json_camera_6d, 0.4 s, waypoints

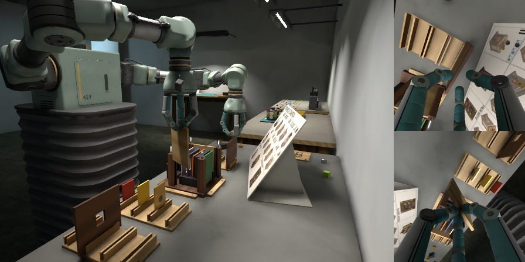R -45 -15 699, 0 98 22, -89 -10 44, 1, tips 0 -8 145, 10 6 146, -5 1 145. L 155 10 1051, -1 98 22, 85 -10 51, 28, tips 0 22 147, 19 -11 147, -19 -11 146. Base. Camera 387, 1 -98 -22
{"right": {"position": [-0.045, -0.015, 0.699], "rotation": [-0.449, 0.195, -0.872, -0.894, -0.100, 0.438], "gripper": 0.001, "thumb": [0.000, -0.008, 0.145], "index": [0.010, 0.006, 0.146], "middle": [-0.005, 0.001, 0.145]}, "left": {"position": [0.155, 0.010, 1.051], "rotation": [-0.521, -0.195, 0.831, 0.853, -0.103, 0.511], "gripper": 0.028, "thumb": [0.000, 0.022, 0.147], "index": [0.019, -0.011, 0.147], "middle": [-0.019, -0.011, 0.146]}, "base": [0.000, 0.000, 0.000]}

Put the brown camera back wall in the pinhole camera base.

{"right": {"position": [-0.028, -0.050, 0.789], "rotation": [0.049, 0.228, -0.972, -0.999, 0.007, -0.049], "gripper": 0.015, "thumb": [0.000, 0.008, 0.135], "index": [-0.015, -0.009, 0.127], "middle": [0.017, -0.010, 0.127]}, "left": {"position": [0.156, 0.013, 1.052], "rotation": [-0.559, -0.190, 0.807, 0.829, -0.112, 0.547], "gripper": 0.028, "thumb": [0.000, 0.022, 0.147], "index": [0.018, -0.011, 0.147], "middle": [-0.020, -0.011, 0.146]}, "base": [0.000, 0.000, 0.000]}
